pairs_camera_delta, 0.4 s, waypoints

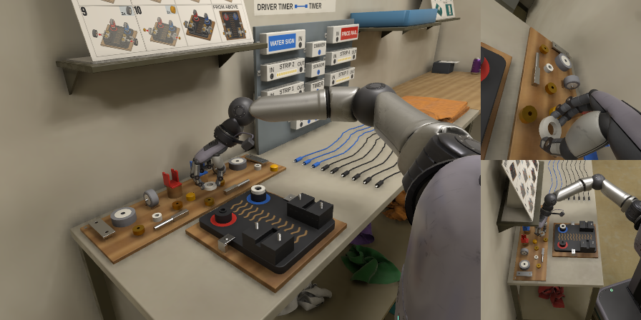R -80 59 823, 5 92 40, -99 10 -11, 26, tips 12 18 104, 21 56 106, 5 56 105, -8 36 48. Base. Camera 426, -5 -91 -40

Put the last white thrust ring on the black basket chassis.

position x=+36 y=+10 z=-127 rotation rx=+0.0 ry=+6.3 rz=+3.3 grip=-15 thumb thumb_x=+1 thumb_y=+13 thumb_z=-3 index index_x=-1 index_y=-8 index_z=-2 middle middle_x=+0 middle_y=-5 middle_z=-2 ring ring_x=+0 ring_y=-1 ring_z=+1 | base forward=+0 left=+0 turn_left=+0.0
